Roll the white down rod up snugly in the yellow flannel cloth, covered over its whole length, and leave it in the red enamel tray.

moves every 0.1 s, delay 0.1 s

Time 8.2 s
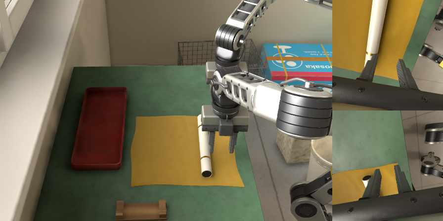C538 R547702511500600501600500499028e589625565 L543701459499600500600501499040e565618396

R500519479 L514518479
R500516485 L505521492
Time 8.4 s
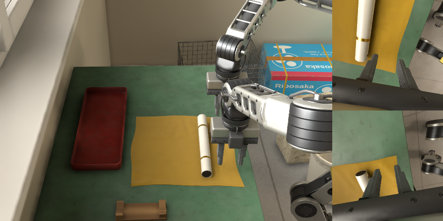C538 R547706506500600500600500499028e586628561 L546705454499600501600501499040e566620391

R499510492 L501515499
hold
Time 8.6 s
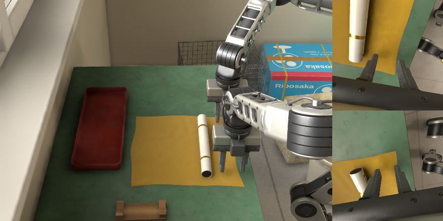C538 R547708504500600500600500499028e585629559 L546708454500600500600500499040e566622391

hold
hold
hold
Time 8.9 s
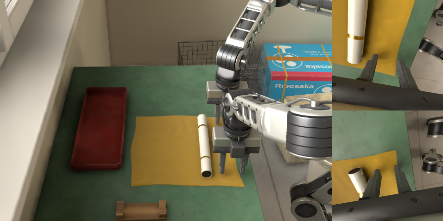C538 R547709504500600500600500499028e585629559 L546708454500600500600500499040e566622391

R500500500 L500500500500500500488
R499503500 L500502500
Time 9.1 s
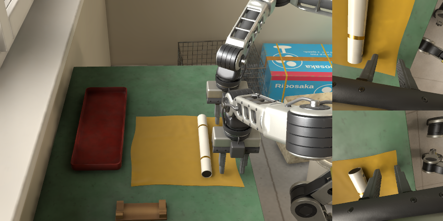C538 R547708504500600500600500499028e585629559 L546708454500600500600500499035e566622391

R498507501 L500504501
R499508501 L500505501
